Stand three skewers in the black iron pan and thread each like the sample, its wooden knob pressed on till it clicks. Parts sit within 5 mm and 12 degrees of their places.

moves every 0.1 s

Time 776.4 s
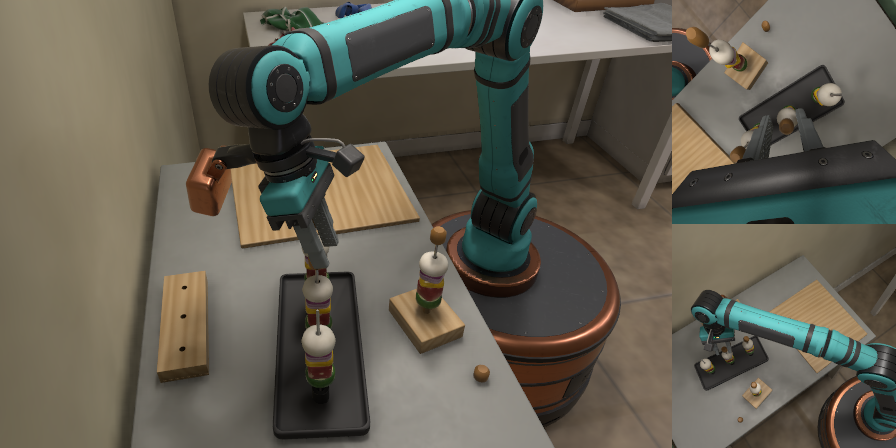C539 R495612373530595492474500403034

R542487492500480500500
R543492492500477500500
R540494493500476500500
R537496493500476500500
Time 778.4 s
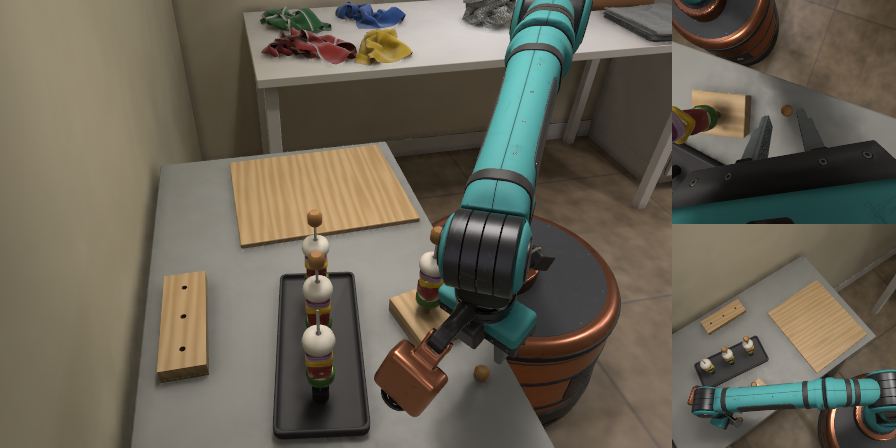C539 R549645361523595521568500427036

R503531501
hold
hold
hold
hold
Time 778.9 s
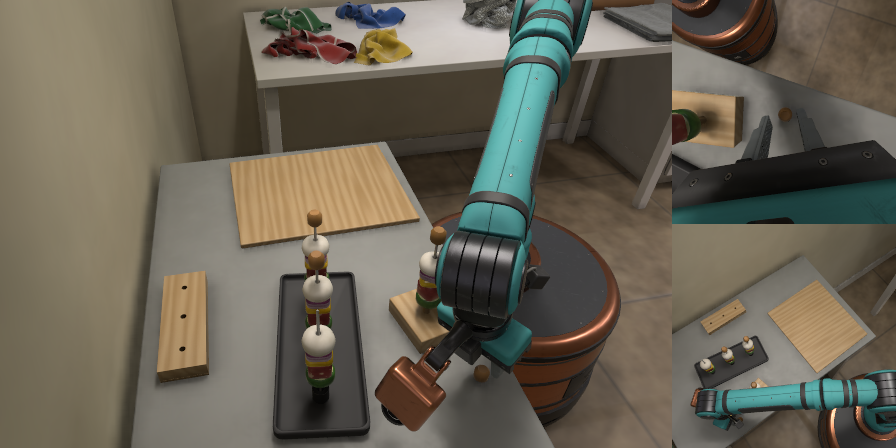C539 R549653361523595521568500427036

R501508500
R501517500
R501523500
R501521501
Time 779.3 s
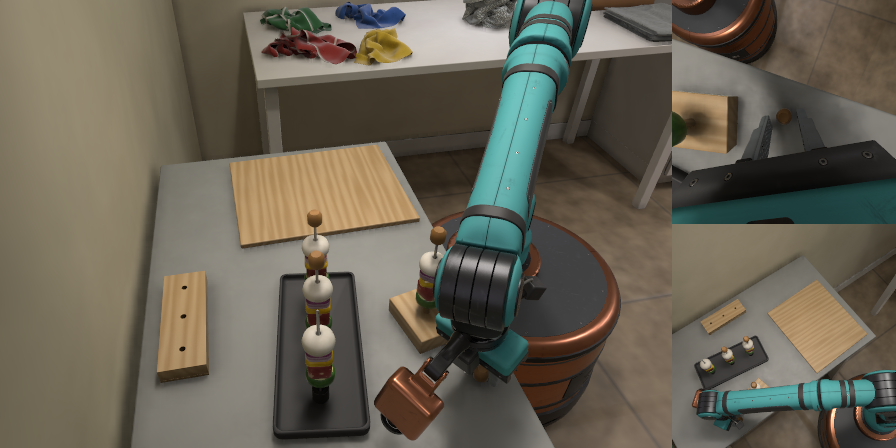C539 R549659361523595521568500427036

R501513501
R501506501
hold
R501500501500500500476
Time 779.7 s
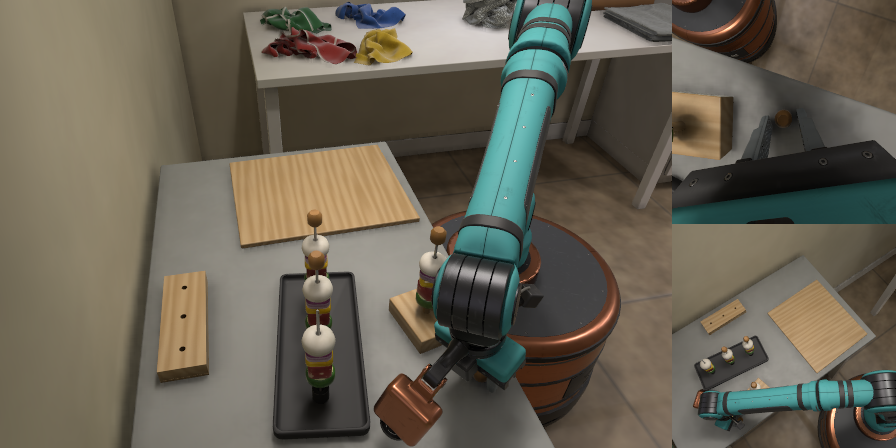C539 R549662361523595521568500427036

R501499501
hold
hold
R501496501
R501484500
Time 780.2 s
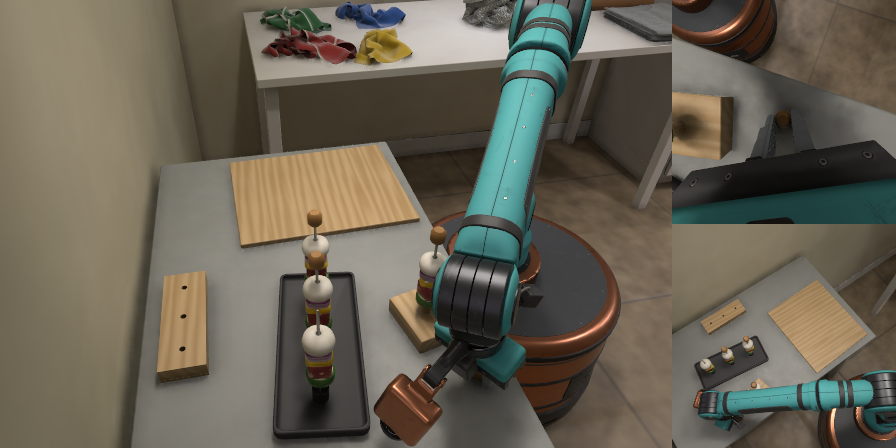C539 R549662361523595521568500427021

R500468500
R498452500
R495441501
R490436500
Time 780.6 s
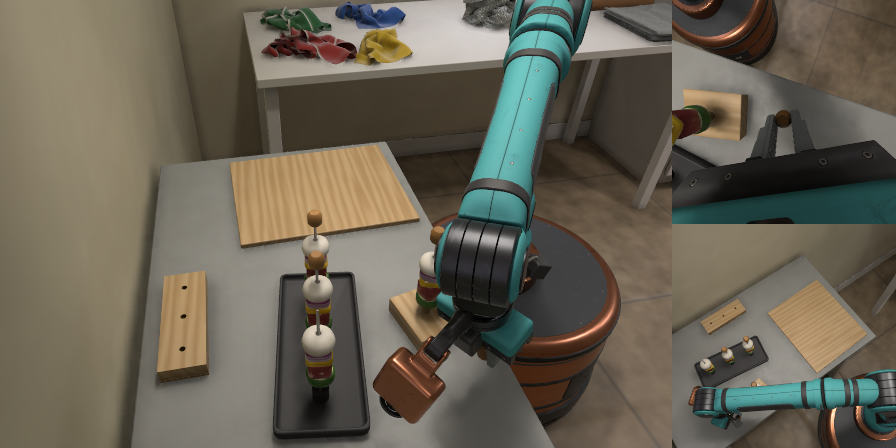C539 R548646361523595521568500427021

R484435499
R476438498
R469442498
R460449497500503500500
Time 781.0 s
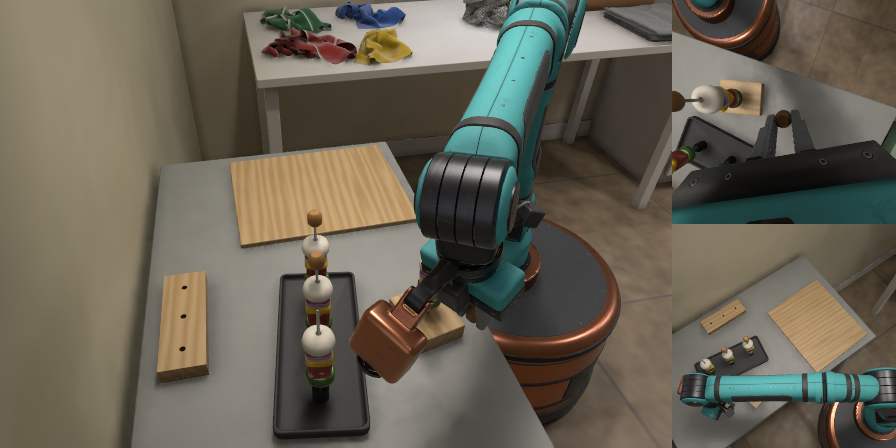C539 R540625359523595521568500427021

R453457496501507500500
R451469495501513500500
R452479495501518500500
R455487495500521500500
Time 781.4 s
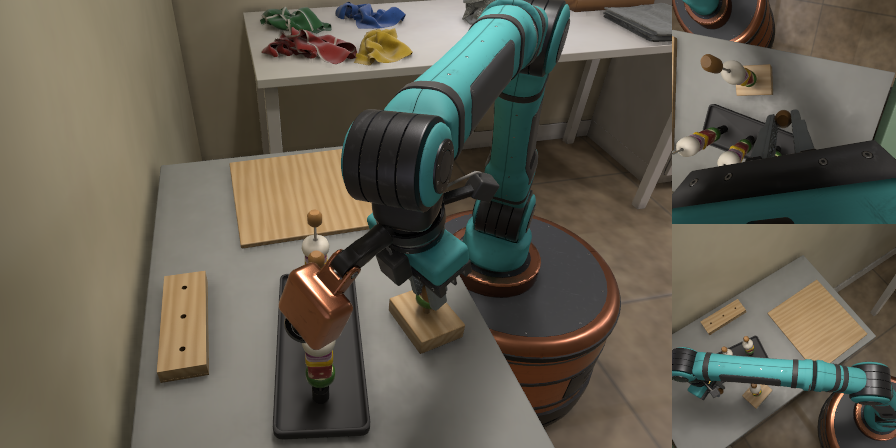C539 R523615357526595517556500417021

R457491495500522500500
R460494495500523500500
R462495495500523500500
R461496495500523501500
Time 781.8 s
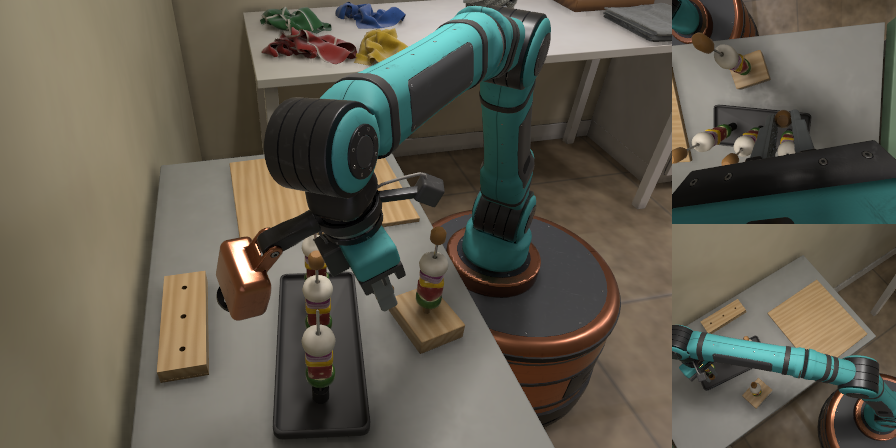C539 R509614355530595510531500405021

R461495495500522501500
R458495495500522500500
R457495495500521500500
R459495495500518500500
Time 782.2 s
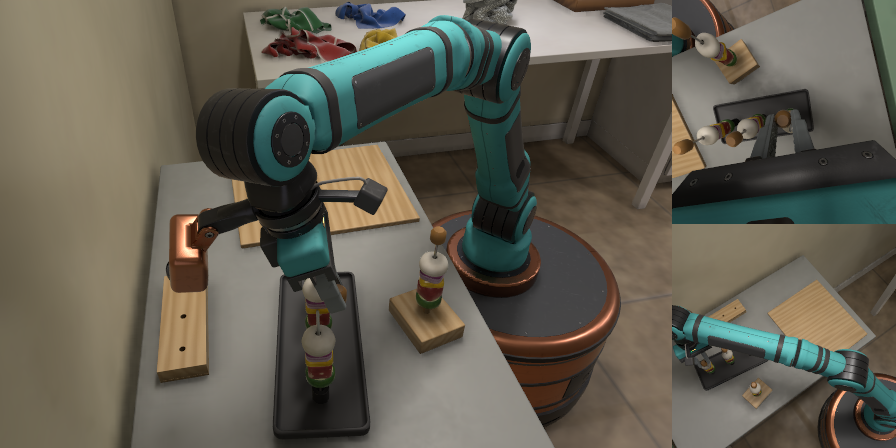C539 R497613353531595503509500400021

R466496496500514500500
R479497498500509500500
R490497500
hold
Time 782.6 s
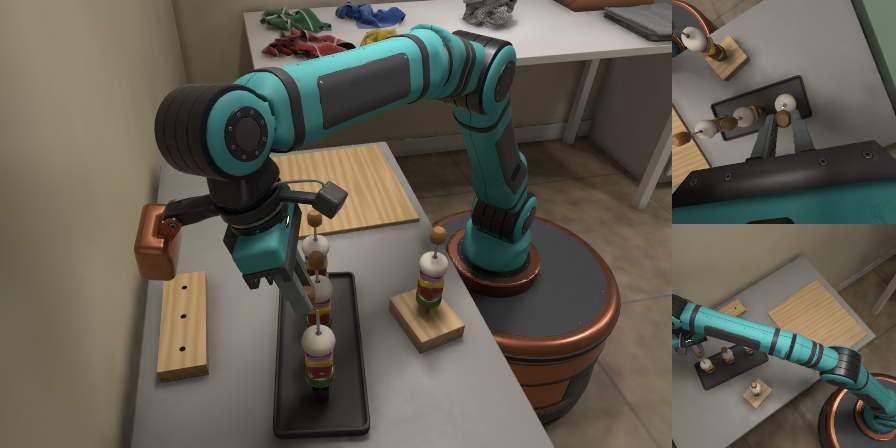C539 R487612352531595499496500400021

hold
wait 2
R503500500
R506501500
R507502500
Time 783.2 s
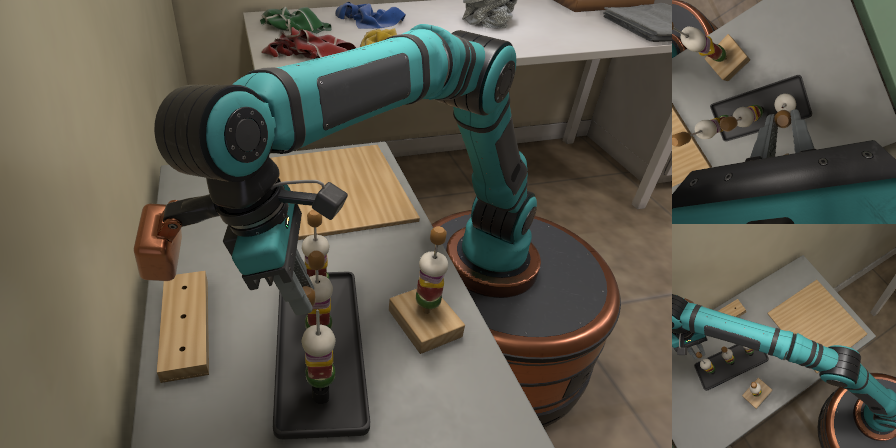C539 R488612352531595499496500400021

R508502501
R507502501
R507502501
R505503501
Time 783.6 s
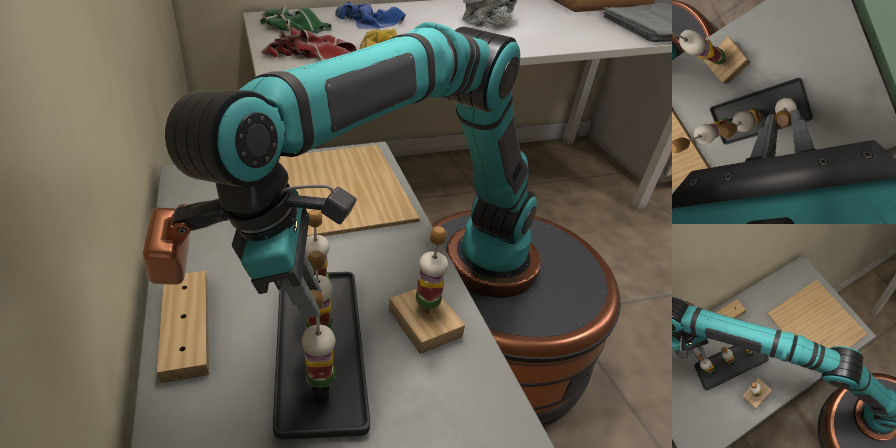C539 R490613352531595499496501400021

R504505501
R502505501
R502505501
R502505501
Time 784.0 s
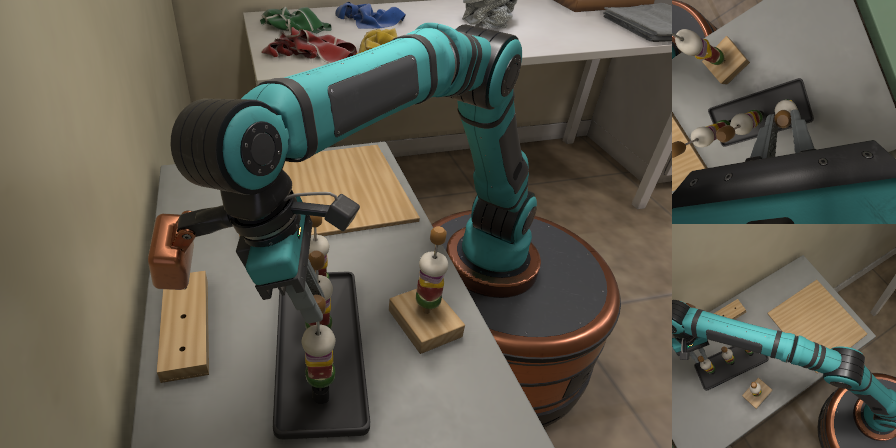C539 R490616352531595499496500400021

R502506501
R501506501
R501506501
R501505501
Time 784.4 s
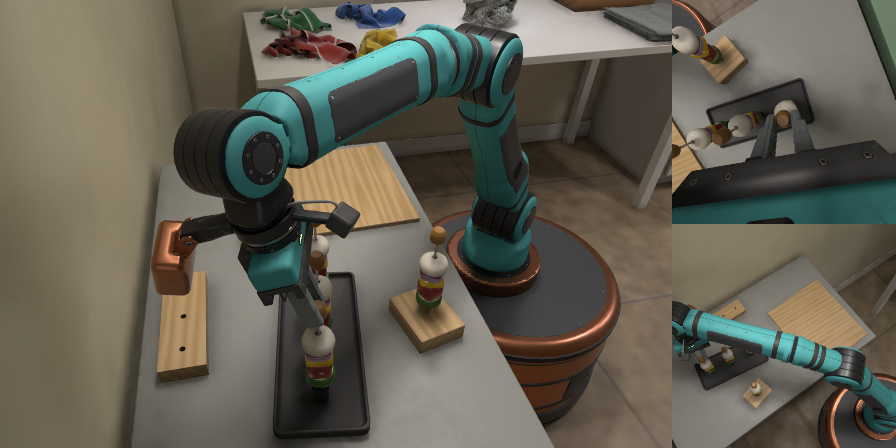C539 R491618352531595499496500400021

hold
R501499501
hold
hold
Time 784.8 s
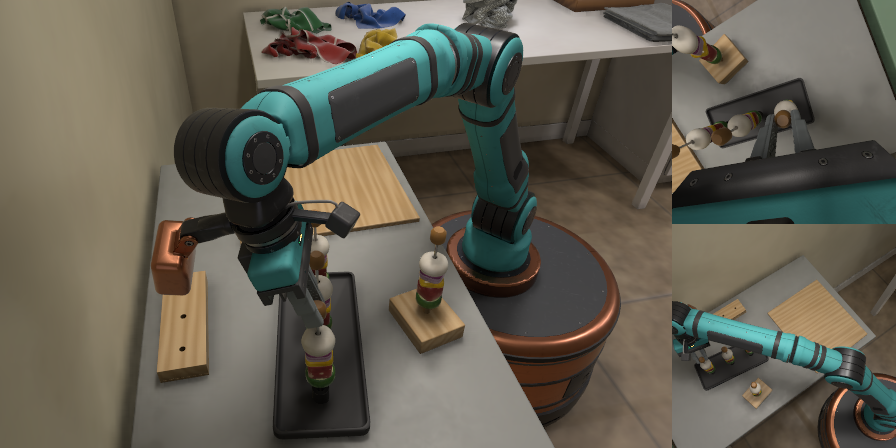C539 R491618352531595499496500400021

hold
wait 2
R501499500500500500515
R501499500500500500514
hold
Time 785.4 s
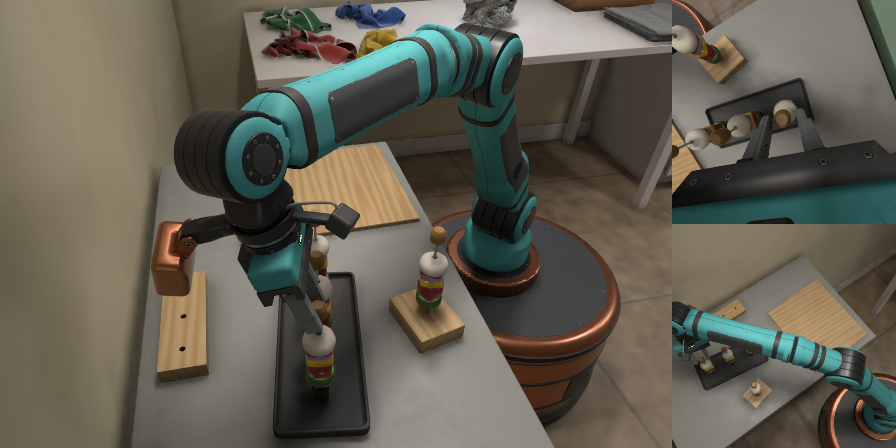C539 R491618352531595499496500400035

hold
R501496501
R501488501
R501477501500500501500
R500465501500500505500
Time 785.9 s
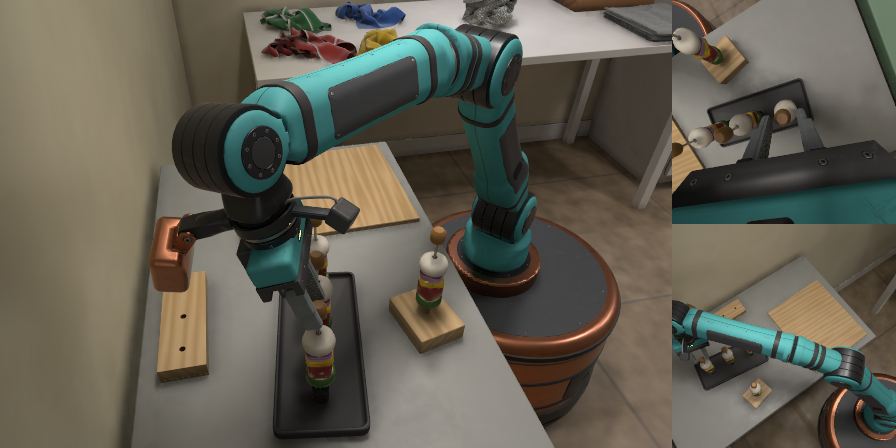C539 R490615352531595499496500400035

R499457502500500510540
R499454501500500514540
R498455502501500515538
R498462501501500513500
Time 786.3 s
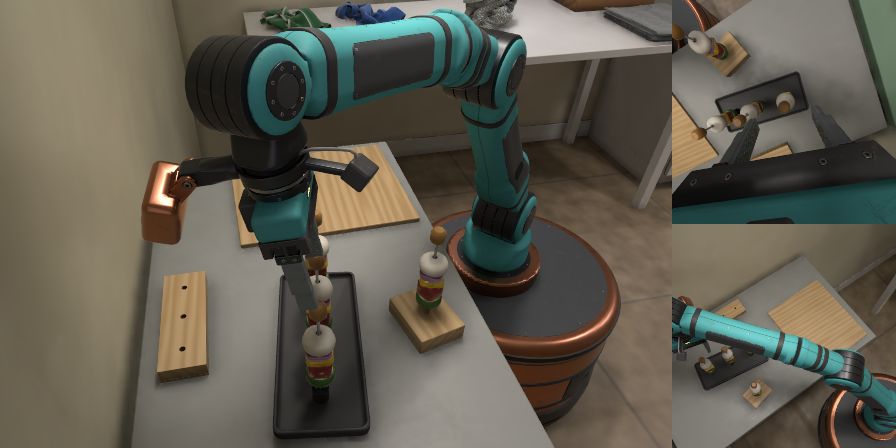C539 R490601352518598499496500400081

R498470501501500510500
R499481501500500506500
R501489501
hold
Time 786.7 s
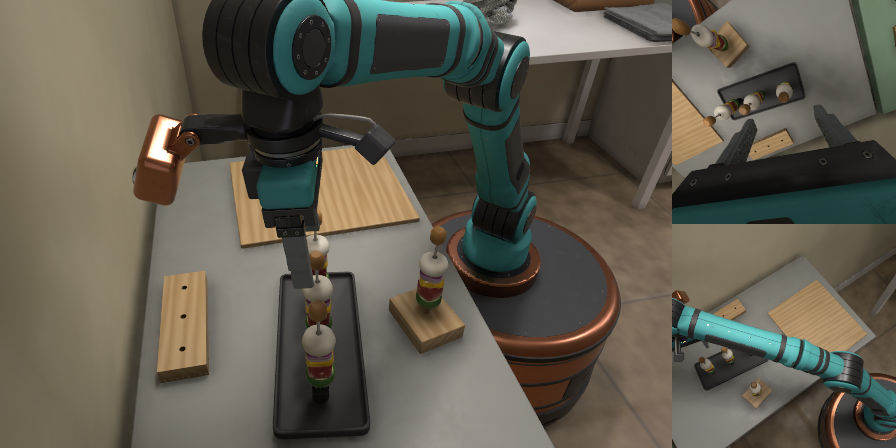C539 R489593352509600500496500400080

hold
hold
hold
hold
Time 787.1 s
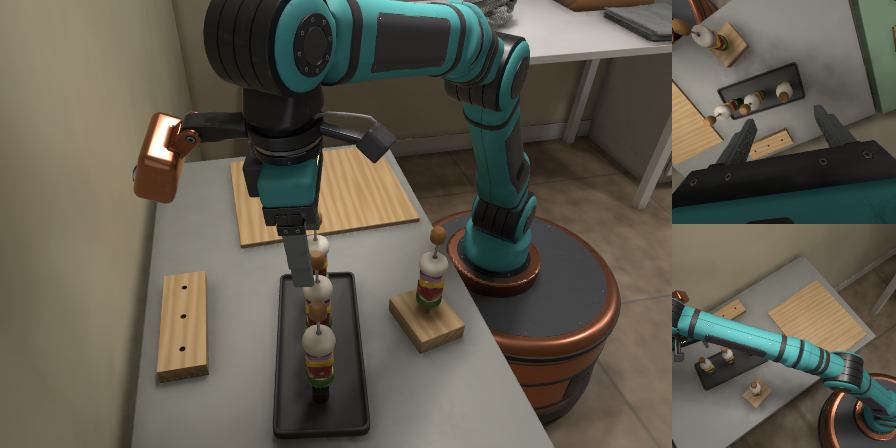C539 R489593352509600500496500400080

hold
hold
hold
hold
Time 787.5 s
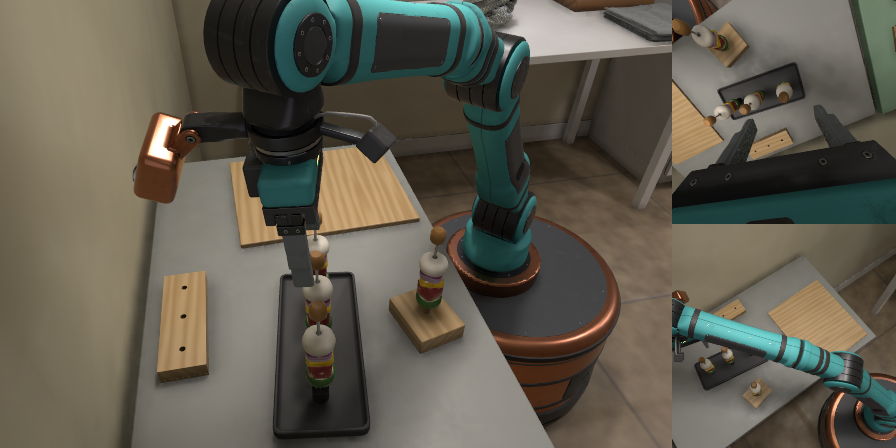C539 R489593352509600500496500400080

done
